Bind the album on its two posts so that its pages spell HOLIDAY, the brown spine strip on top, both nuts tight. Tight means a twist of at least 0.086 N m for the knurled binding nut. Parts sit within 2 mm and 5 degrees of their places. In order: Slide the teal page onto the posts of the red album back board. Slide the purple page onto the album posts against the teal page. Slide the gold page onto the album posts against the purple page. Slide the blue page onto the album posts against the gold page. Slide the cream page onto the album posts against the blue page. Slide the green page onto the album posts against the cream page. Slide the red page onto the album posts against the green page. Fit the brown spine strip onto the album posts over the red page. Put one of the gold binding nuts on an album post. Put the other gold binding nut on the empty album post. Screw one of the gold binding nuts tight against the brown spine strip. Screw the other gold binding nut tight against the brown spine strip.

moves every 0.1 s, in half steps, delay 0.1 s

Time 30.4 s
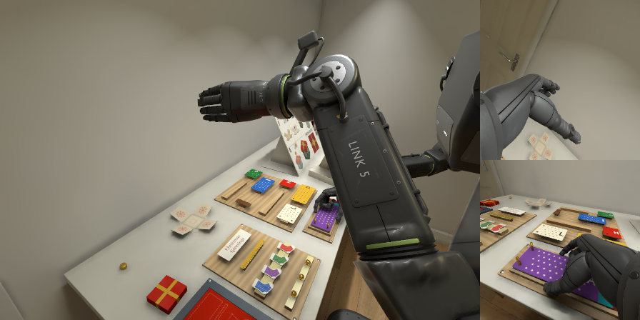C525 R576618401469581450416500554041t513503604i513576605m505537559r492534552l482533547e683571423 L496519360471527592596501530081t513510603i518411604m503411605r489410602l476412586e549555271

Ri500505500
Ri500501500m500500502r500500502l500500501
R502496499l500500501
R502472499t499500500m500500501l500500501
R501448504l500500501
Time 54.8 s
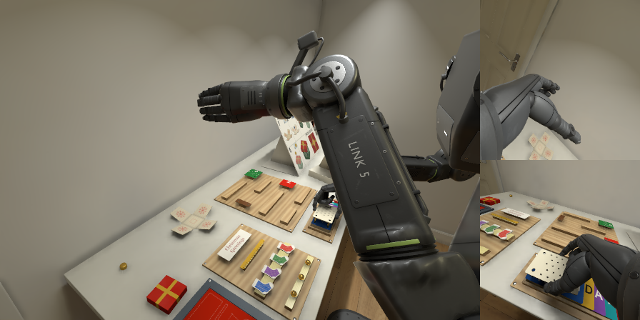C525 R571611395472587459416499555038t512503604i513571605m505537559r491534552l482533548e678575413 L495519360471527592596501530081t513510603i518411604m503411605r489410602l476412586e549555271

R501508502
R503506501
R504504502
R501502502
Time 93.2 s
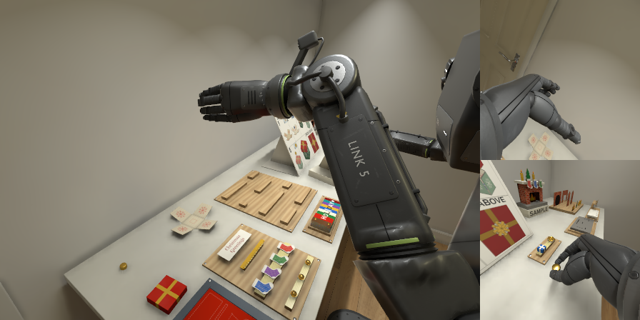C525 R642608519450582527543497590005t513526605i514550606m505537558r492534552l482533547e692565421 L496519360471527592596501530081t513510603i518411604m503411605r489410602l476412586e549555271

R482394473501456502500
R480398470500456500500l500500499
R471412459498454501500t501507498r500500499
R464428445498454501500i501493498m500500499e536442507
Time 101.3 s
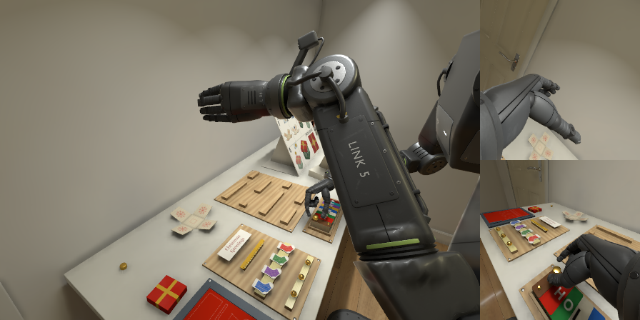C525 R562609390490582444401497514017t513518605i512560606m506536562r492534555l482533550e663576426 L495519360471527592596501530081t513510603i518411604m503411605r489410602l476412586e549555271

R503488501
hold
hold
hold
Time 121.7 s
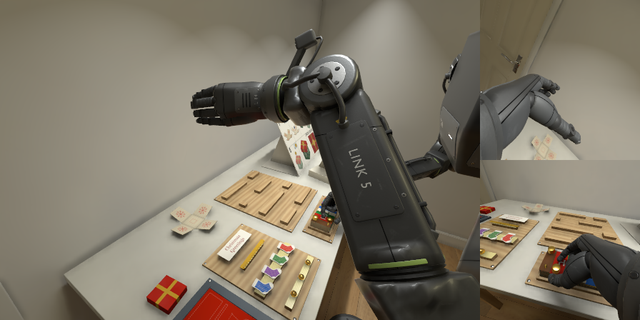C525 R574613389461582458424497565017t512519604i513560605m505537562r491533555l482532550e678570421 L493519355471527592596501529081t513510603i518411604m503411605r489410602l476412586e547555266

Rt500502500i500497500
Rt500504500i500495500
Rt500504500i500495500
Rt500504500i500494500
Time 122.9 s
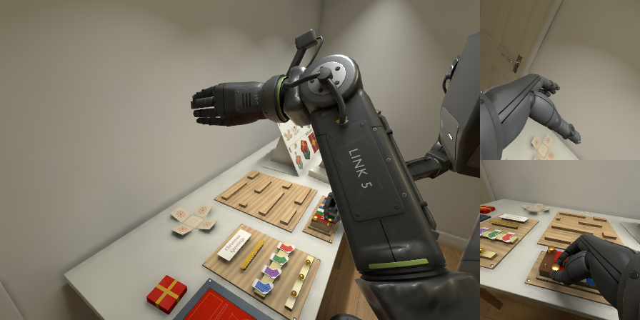C525 R574613389461582458424497565006t513525605i513550606m505537562r491533555l482533550e678570421 L493519355471527592596501529081t513510603i518411604m503411605r489410602l476412586e547555266

R502482499i501495499m500500497r500500498l500500498
R503476501m500500498
R503476501t500506499i501494499
hold
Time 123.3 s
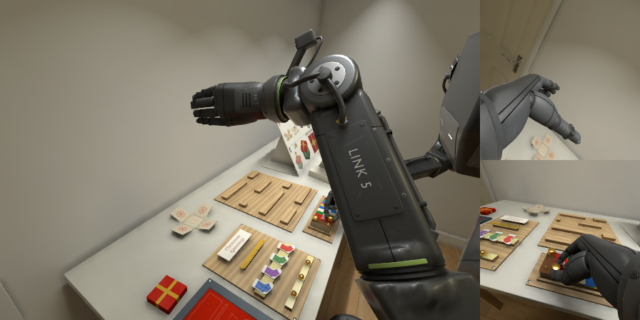C525 R574611389461582458424497565005t513526604i513550606m505537558r492534552l482533547e678570421 L493519355471527592596501529081t513510603i518411604m503411605r489410602l476412586e547555266

R501492502m500500499r500501499
hold
hold
hold
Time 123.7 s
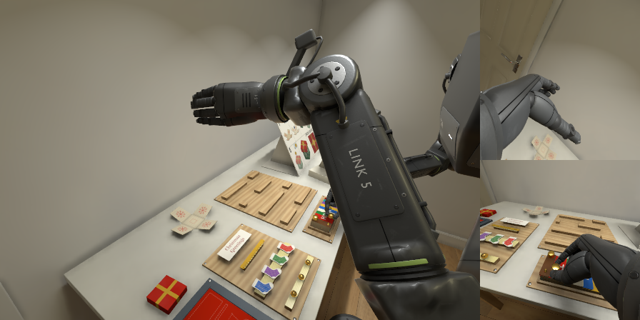C525 R574609389461582458424497565005t513526605i513550606m505537557r492534551l482533547e678570422 L493519355471527592596501529081t513510603i518411604m503411605r489410602l476412586e547555266

hold
R495500489
R490500481
R487502477
R488504479
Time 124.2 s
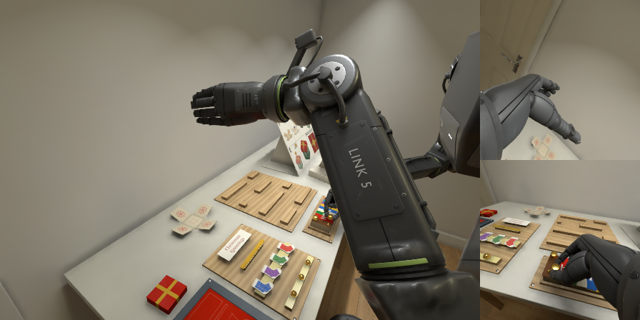C525 R572609387461582458424497565005t513526605i513550606m505537557r492535551l482533547e677571420 L493519355471527592596501529081t513510603i518411604m503411605r489410602l476412586e547555266

R494506487
R498508494
R502506499
R503506501e496500505
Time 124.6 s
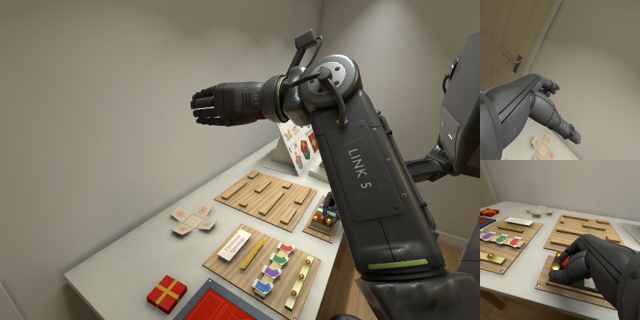C525 R571610385461582458424497565005t513526605i513550606m505537557r492535551l482533547e676573418 L493519355471527592596501529081t513510603i518411604m503411605r489410602l476412586e547555266

hold
R502504503
R501502502
R500502500
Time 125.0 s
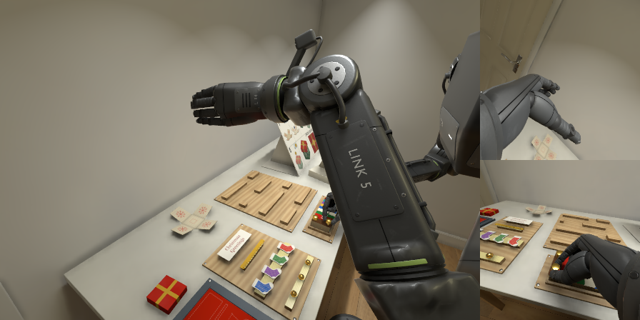C525 R571611385461582458424497565005t513526605i513550606m505537557r492535551l482533547e675573418 L493519355471527592596501529081t513510603i518411604m503411605r489410602l476412586e547555266

R501502497
R502502496
hold
R506500498t502506499l501501499
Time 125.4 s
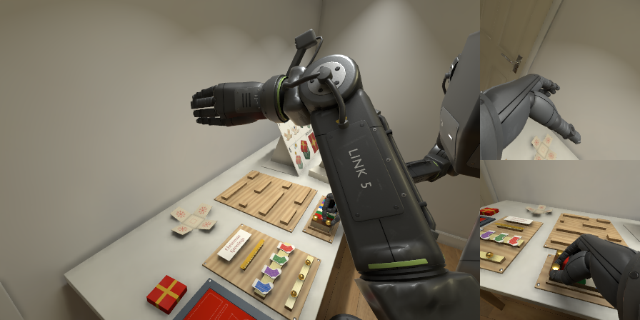C525 R571611385461582458424497565005t513526605i513550606m505537557r492535551l482533547e675573418 L493519355471527592596501529081t513510603i518411604m503411605r489410602l476412586e547555266

R506502501
R504502502
R501502502
R500502500
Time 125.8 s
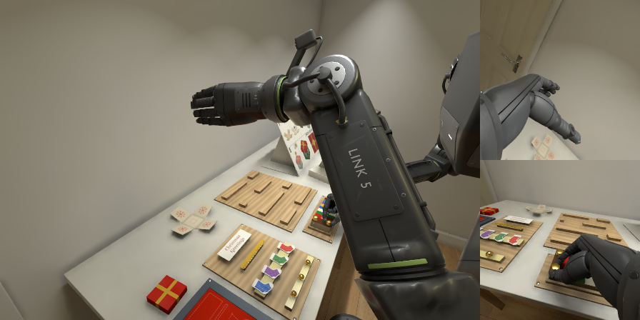C525 R571612385461582458424497565005t514526605i513550606m505537557r492535551l482534546e676573418 L493519355471527592596501529081t513510603i518411604m503411605r489410602l476412586e547555266

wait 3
Lr500501500
Li501500500m501500500r500517501l501507503
Rt500506498 Li502500500r501544490l503531505
Lm502500500r502553464l506551489
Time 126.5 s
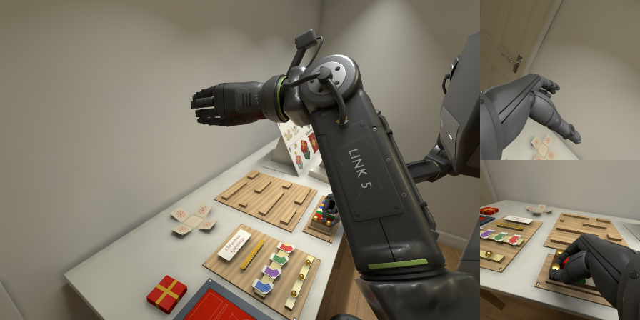C525 R571612385461582458424497565005t514526605i513550606m505537557r492535551l482534546e676573418 L493519355471527592596501529081t513510603i518411604m504411605r489420603l477417588e547555266

Lr502537456l505546464
Ll505523460
Ll501503475
Lr500500498l500500494
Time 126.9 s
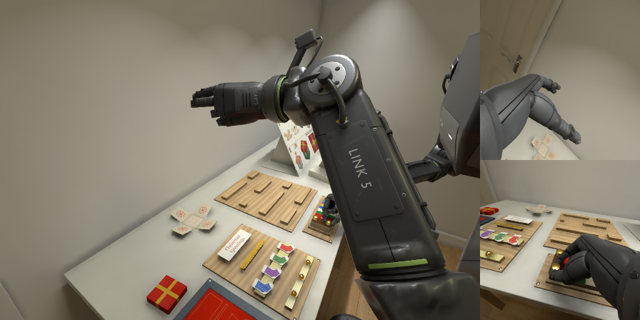C525 R571612385461582458424497565005t514526605i513550606m505537557r492535551l482534546e676573418 L493519355471527592596501529081t513510603i520411604m505411605r492467560l483468554e547555266

Rt499504499i500496499 Lt500498501i500505501m500503500r500499496l500500498
Rt500501500i500499500 Lt500492501i500511501m500508500
Rt500499500i500501500 Lt500489501i500514501m500512500
Rt500499500i500501500 Lt500488501i500512500m500512500
Rt500498500i500502500 Lt500488500i500511500m500512500
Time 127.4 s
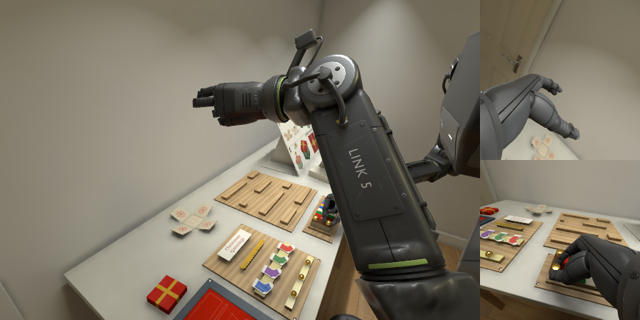C525 R571612385461582458424497565006t513525605i513551606m505537557r492535551l482534546e676573418 L493519355471527592596501529071t513503604i520422606m505418605r492466555l482467550e547555266

Rt500498500i500503500 Lt500488500i500511500m500512500
Rt500495500i499507500m500500501r500500501l500500501 Lt500489500i500511500m500512500
Rt500494500i500508500m500500502r500500502l500499502 Lt500489500i500512500m500512500
Rt500496500 Lt500490500i500506500m500511500
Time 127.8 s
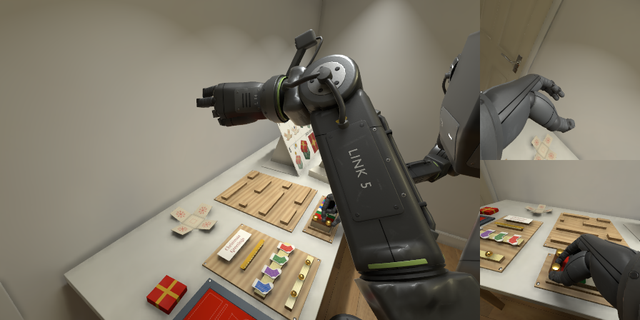C525 R571612385461582458424497565010t513523605i513554606m505537557r492535551l482534546e675573418 L493519355471527592596501529043t513489605i520436606m505433605r492466555l482467550e547555266

Ri500503499m500500502r500500502l500499502 Lt500491500i500505500m500505500
Rt499500500m500500502r500500502 Lt500496500m500504500
Rl500500501 Lt500500499m500501500
Rm500500502l500500501 Lt500494498i500504499m500505499l500500499
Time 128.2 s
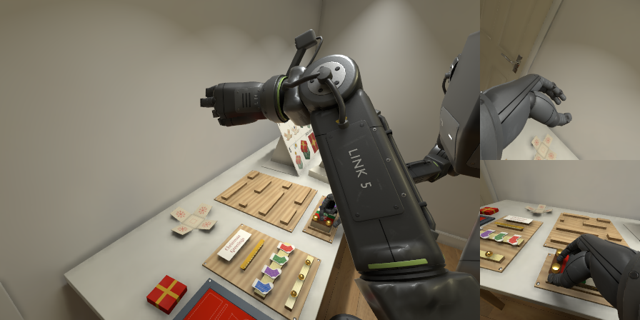C525 R571612385461582458424497565017t513519605i513560605m505537560r492534554l482533549e675573418 L493519355471527592596501529023t513479605i520444606m505443605r492466555l482467550e547555266

Rr500499501 Lt500498500i500500499m500501500l500499500
Li500499500l500499500
R503498501m500500501 Lm500498500l500500501
R503496501
hold
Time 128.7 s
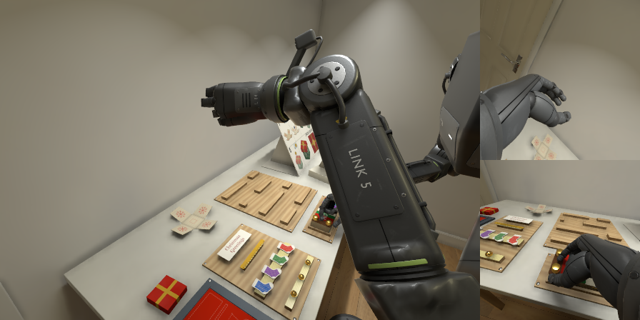C525 R571612385461582458424497565017t512519605i513560605m505537562r492534555l482533549e675573418 L493519355471527592596501529020t513477604i520444605m505445605r492466555l482467550e547555266

R503492501t500501500i500498500
R506478508500496500500t500506499i500496500m500500499 Ll500500499
R510464522498492501500t500501500i500499500m500499500
R521472551495484503500m500500501
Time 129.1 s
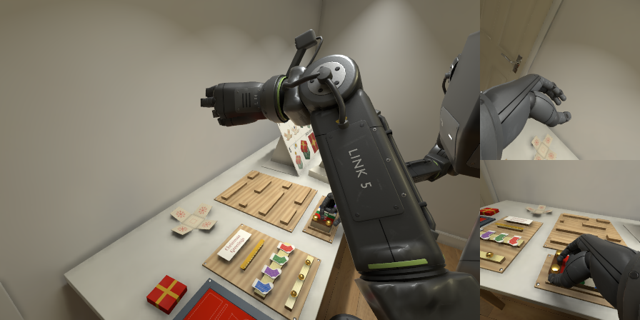C525 R571610385461582458424497564015t512520605i513559605m505537562r492534555l482533549e676572419 L493519355471527592596501529021t513477605i520444605m505444605r492466555l482467551e547555266

R531490580493474504500m500500501
R539502599492468506500e519402634
R540506601492468506500e510392628
R535504585493474504500
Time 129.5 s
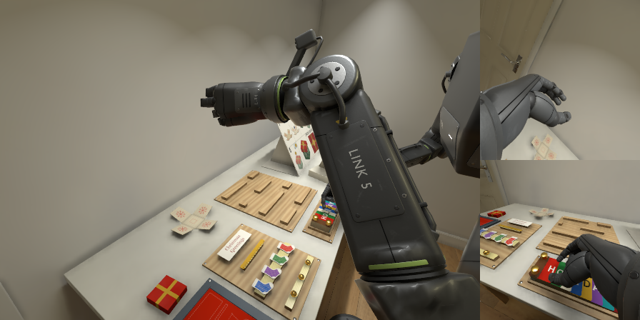C525 R576608397466580450415497553015t512520605i513559605m505536563r492534555l482533549e679561437 L493519355471527592596501529021t513477605i520444605m505444605r492466555l482467550e547555266

R527502566495480503500
R515500538
R508500516
hold
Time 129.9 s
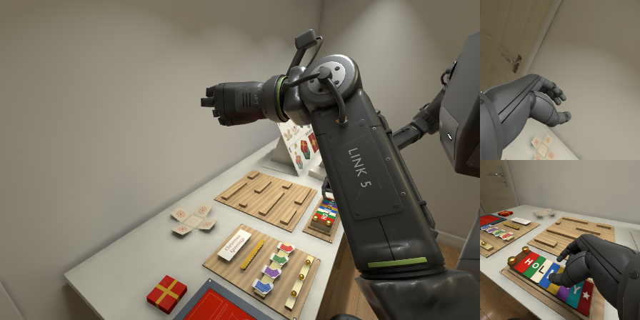C525 R581608410472577443409497541015t512520605i513559605m505536563r492534555l482533549e679547451 L493519355471527592596501529021t513477605i520444605m505444605r492466555l482467550e547555266

hold
hold
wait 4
R502496499 L503494498
R502484499e498484501 L502484499e500484500
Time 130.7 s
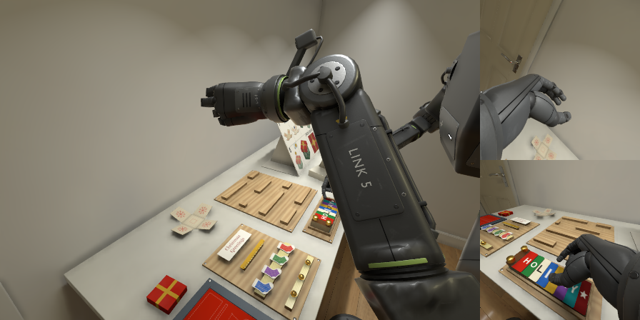C525 R581608411472577443409497541015t512520605i513559605m505536563r492534555l482533549e679546452 L493519355471527592596501529021t513477605i520444605m505444605r492466555l482467550e547555266

R502468499e498468501 L502468499e502468499
R502452499e498452501 L502452499e500454500
R502442499e499446503 L503440498e494446502
R502438499e501444504 L503436498e491444501
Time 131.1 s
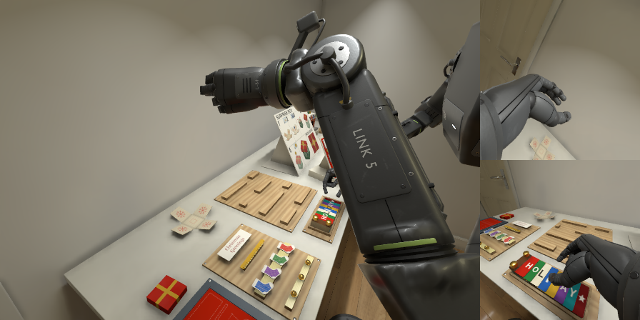C525 R581602410472577443409497541015t512520605i513559605m505536563r492534555l482533549e679541452 L493512355471527592596501529021t513477605i520444605m505444605r492466555l482467550e547550266

R502442499e499446503 L502442499e494448502
R502448499e500450500 L502450499e500452500
R502450499e500452500 L502452499e500452500
R502454499e499454498 L502454499e502454499
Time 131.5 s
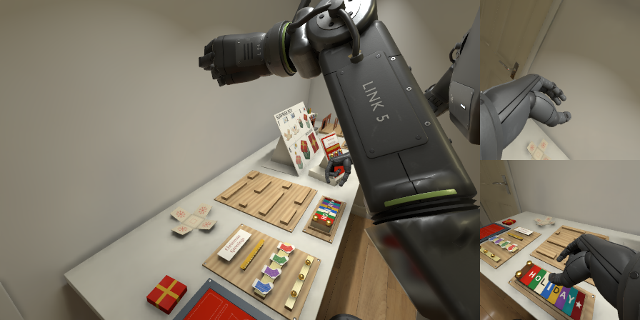C525 R581591411472577443409497541015t512520605i513559605m505536563r492534555l482533549e679531453 L493502355471527592596501529021t513477605i520444605m505444605r492466555l482467550e546540266

R502454499e500454500 L503452498e500452500
R502454499e500454500 L502452499e500454500
R502456499e499456498 L502456499e504456499
R502466499e498462497 L502468499e511462498
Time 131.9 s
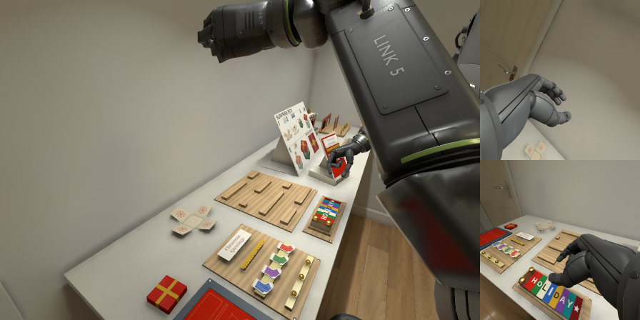C525 R581583411472577443409497541015t512520605i513559605m505536563r492534555l482533549e679523452 L493493355471527592596501529021t513477605i520444605m505444605r492466555l482467550e546532266

Le511478498
L503494498
hold
hold
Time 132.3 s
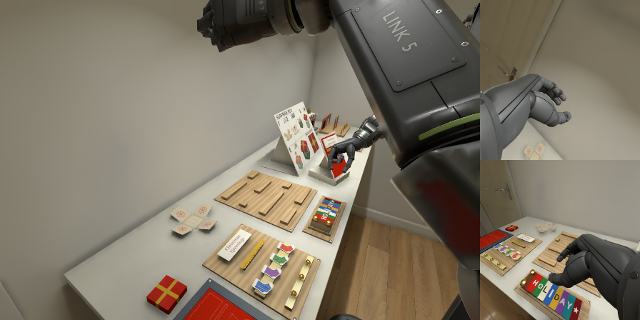C525 R581580410472577443409497541015t512520605i513559605m505536563r492534555l482533549e679518452 L494491355471527592596501529021t513477605i520444605m505444605r492466555l482467550e548527266

hold
hold
hold
L504502502500502500500
L506510513497504499500
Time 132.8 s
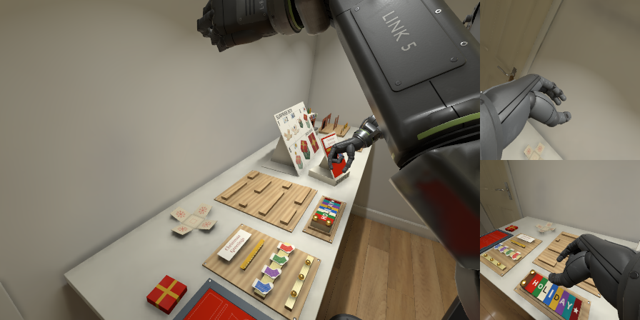C525 R581580410472577443409497541015t512520605i513559605m505536563r492534555l482533549e679518452 L494491355471527592596501529021t513477605i520444605m505444605r492466555l482467550e547527266

L509524528493506497500
L513538544491510497500
L521552561487516494500
L531564576484522494500e483508533
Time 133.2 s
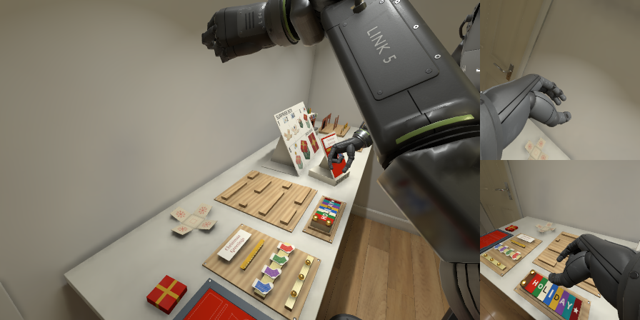C525 R581580411472577443409497541015t512520605i513559605m505536563r492534555l482533549e679518452 L495496361476531592597501525021t513477605i520444605m505444605r492466555l482467550e546528268

L544576588480526494500e478508536
L558588598476530497500e477508541
L575600606471534500500e477508549
L593608609468540502500e475506553
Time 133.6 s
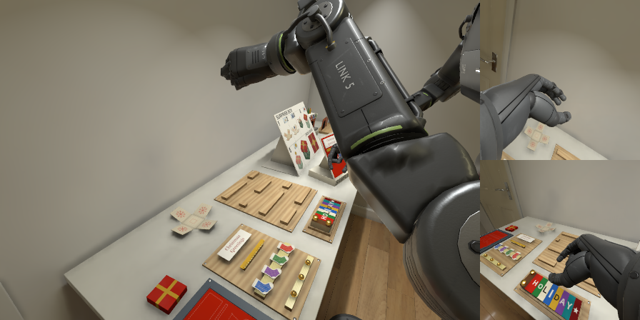C525 R581580411472577443409497541015t512520605i513559605m505536563r492534555l482533549e679518452 L504511378492544590600500509021t513477605i520444605m505444605r492466555l482467550e543530275

L610616605464544504500e473502556
L623622596461548509500e471500558
L633628582459552515500e469496559
L639634562458556520500e469492559
